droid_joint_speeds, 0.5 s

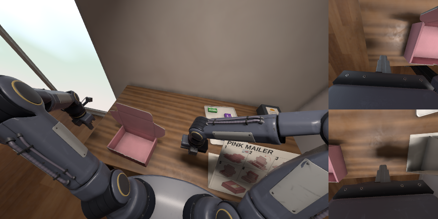R joints -6 27 30 128 -41 49 70, 303 -68 144, 0 0 -100, -4 -100 0, 0. L joints 31 17 -15 99 -13 51 -48, 336 510 147, 0 0 -100, -18 -98 0, 0. Torso joints 511. Base. Head 11 49. Camera 48 16 742, 64 13 -76, 20 -98 0

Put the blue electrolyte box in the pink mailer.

[0.13, 0.12, -0.16, -0.36, 0.02, 0.11, -0.11, 0.92, 0.00, 0.00, 0.00, 0.00, 0.00, 0.00, 0.00, 0.97, 0.000, 0.000, 0.000, 0.000, 0.00, 0.00]
